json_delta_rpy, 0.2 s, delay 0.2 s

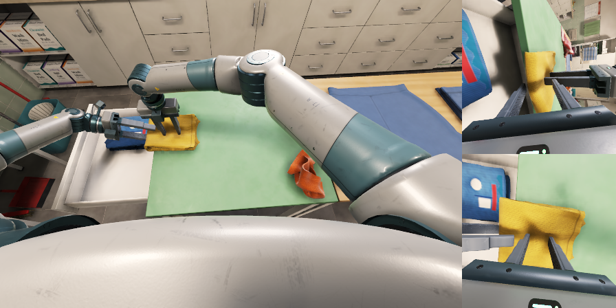R 537 251 844, 0 -1 -100, 8 -100 1, 50. L 534 334 837, 7 -91 -42, 3 -42 91, 70. Base. Head 0 63. Camera 118 4 1468, 45 0 -89, 0 -100 0

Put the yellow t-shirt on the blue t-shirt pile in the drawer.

{"left": {"position": {"x": 0.5, "y": -0.2, "z": -0.1}, "rotation": {"roll": -0.1, "pitch": 0.2, "yaw": 0.0}, "grip": 0.47}}
